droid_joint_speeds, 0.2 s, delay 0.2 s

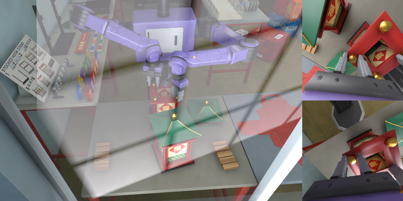R joints 136 30 58 135 -43 -72 122, 310 -71 208, -1 0 -100, 28 96 0, 34. L joints 93 30 92 111 -50 -113 -121, 418 40 207, 1 0 -100, -86 -52 -1, 33. Torso joints 772. Base. Camera 1232 -91 971, -72 0 -69, 4 100 -4

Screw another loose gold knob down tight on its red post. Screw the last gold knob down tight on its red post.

[-0.41, 0.14, 0.34, 0.00, -0.09, -0.39, -1.76, 0.64, 0.36, -0.03, -0.34, 0.00, 0.08, 0.36, 1.85, 0.65, 0.000, 0.000, 0.000, 0.00]
